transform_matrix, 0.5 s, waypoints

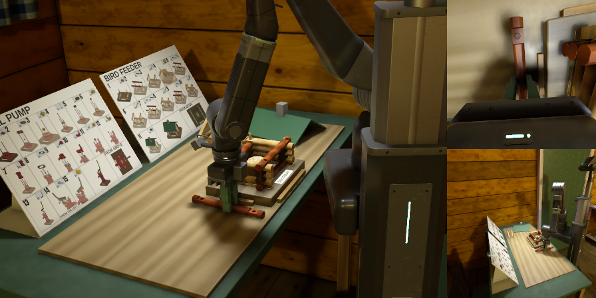R 2 369 29, 0 0 -100, 90 -44 0, 19. Base. Camera -1163 256 669, 92 10 -39, 8 -100 -6
matrix: 0.438 0.899 -0.005 0.002 0.899 -0.438 -0.001 0.369 -0.003 -0.004 -1.000 0.029; gripper: 0.019
base: 0.000 0.000 0.000

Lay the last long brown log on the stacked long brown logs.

matrix: 0.860 0.511 -0.001 0.045 0.511 -0.860 -0.001 0.366 -0.002 0.000 -1.000 0.151; gripper: 0.015
